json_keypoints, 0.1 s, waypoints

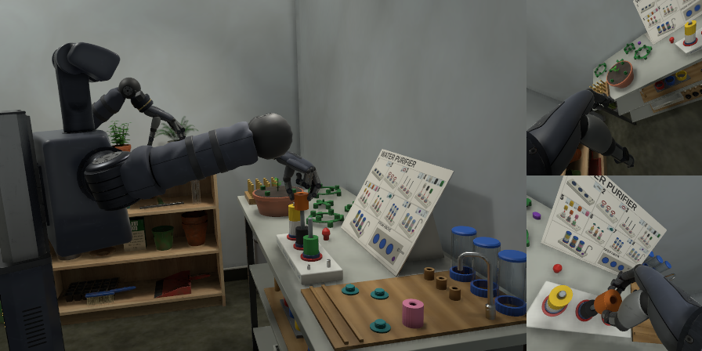R 589 -167 186, 1 0 -100, 79 -61 1, 32, tips 15 20 124, 24 67 125, 6 67 125, -10 43 56, -22 42 51. L 404 378 313, 0 0 -100, -98 18 0, 96, tips 15 12 123, 21 -106 124, 4 -106 125, -13 -107 122, -28 -104 102. Base. Camera -161 -1180 502, 51 83 -20, 84 -53 -5
{"right": {"points": [587.6, -167.6, 305.9, 568.0, -151.5, 185.7, 609.5, -183.2, 186.1], "thumb": [15.3, 20.0, 124.2], "index": [23.9, 67.3, 125.3], "middle": [6.2, 67.1, 125.4], "ring": [-10.4, 42.8, 55.9], "little": [-21.8, 41.5, 51.1]}, "left": {"points": [403.6, 378.1, 433.0, 346.6, 388.7, 312.9, 460.8, 368.1, 313.0], "thumb": [15.1, 12.0, 123.1], "index": [21.1, -105.7, 124.2], "middle": [4.0, -106.2, 125.3], "ring": [-12.5, -106.9, 121.5], "little": [-28.1, -104.4, 102.2]}, "base": [0.0, 0.0, 0.000]}

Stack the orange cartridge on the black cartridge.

{"right": {"points": [588.4, -168.1, 285.8, 573.8, -156.7, 165.8, 603.4, -179.3, 165.8], "thumb": [16.3, 34.7, 121.3], "index": [22.8, 59.5, 123.5], "middle": [6.1, 60.3, 123.3], "ring": [-9.8, 43.2, 55.7], "little": [-21.0, 40.6, 51.8]}, "left": {"points": [403.4, 378.2, 433.0, 346.4, 388.3, 313.0, 460.6, 368.0, 313.0]}, "base": [0.0, 0.0, 0.001]}
